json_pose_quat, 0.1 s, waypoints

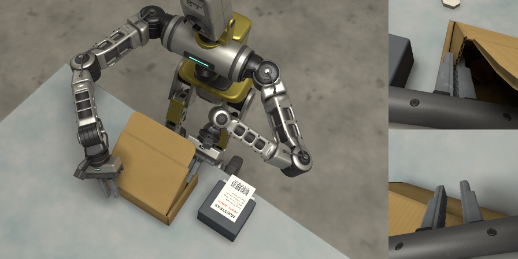R 623 -13 93, 34 47 -81, 37 -86 -34, 20. L 476 167 131, 85 -3 -53, -3 -100 1, 3. Base. Camera 937 395 1403, -43 -20 -88, -49 87 4
{"right": {"position": [0.623, -0.013, 0.093], "rotation": [0.216, -0.941, -0.146, -0.216], "gripper": 0.020}, "left": {"position": [0.476, 0.167, 0.131], "rotation": [0.012, 0.873, -0.010, 0.487], "gripper": 0.003}, "base": [0.000, 0.000, 0.000]}

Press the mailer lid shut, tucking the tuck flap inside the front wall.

{"right": {"position": [0.616, 0.006, 0.076], "rotation": [0.218, -0.941, -0.150, -0.212]}, "left": {"position": [0.478, 0.168, 0.129], "rotation": [0.015, 0.878, -0.009, 0.478], "gripper": 0.005}, "base": [0.000, 0.000, -0.001]}
